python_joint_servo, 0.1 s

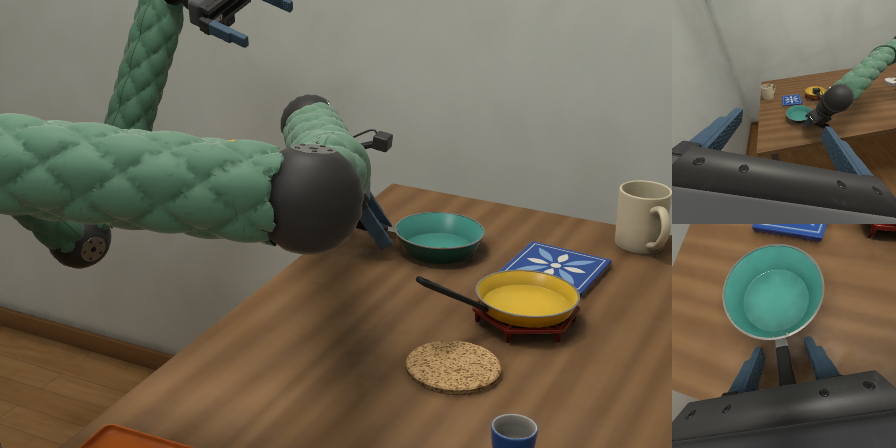R joints 86 24 -98 105 -129 87 101, 802 26 29, 52 -15 -84, -26 -96 1, 56. L joints 27 19 20 130 73 -91 145, 672 323 298, 67 -71 -23, -74 -59 -32, 110. Torso joints 579. Camera 364 -1482 729, 21 89 -40, 97 -23 0
right.servo_j([1.506, 0.416, -1.719, 1.834, -2.254, 1.514, 1.759])
right.gripper.move(0.056)
left.servo_j([0.467, 0.336, 0.353, 2.272, 1.267, -1.593, 2.532])
left.gripper.move(0.110)
torso.move(0.579)

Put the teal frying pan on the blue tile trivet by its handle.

right.servo_j([1.505, 0.418, -1.717, 1.835, -2.254, 1.511, 1.759])
right.gripper.move(0.016)
